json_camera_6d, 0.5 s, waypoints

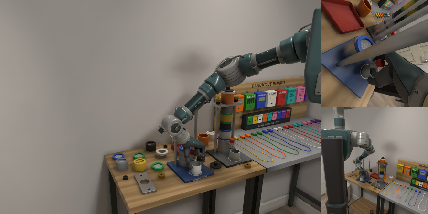R 151 247 1059, 16 98 8, 79 -17 59, 41, tips 15 18 124, 23 73 125, 6 74 125, -10 43 56, -22 41 51. Base. Camera 595, -1 -96 -29
{"arm": {"position": [0.151, 0.247, 1.059], "rotation": [-0.590, 0.033, 0.807, 0.792, -0.173, 0.586], "gripper": 0.041, "thumb": [0.015, 0.018, 0.124], "index": [0.023, 0.073, 0.125], "middle": [0.006, 0.074, 0.125], "ring": [-0.010, 0.043, 0.056], "little": [-0.022, 0.041, 0.051]}, "base": [0.000, 0.000, 0.000]}

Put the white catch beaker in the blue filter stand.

{"arm": {"position": [0.150, 0.247, 1.061], "rotation": [-0.591, 0.031, 0.806, 0.791, -0.173, 0.586], "gripper": 0.045, "thumb": [0.014, 0.015, 0.125], "index": [0.023, 0.076, 0.125], "middle": [0.006, 0.077, 0.125], "ring": [-0.010, 0.043, 0.056], "little": [-0.021, 0.041, 0.052]}, "base": [0.000, 0.000, 0.000]}
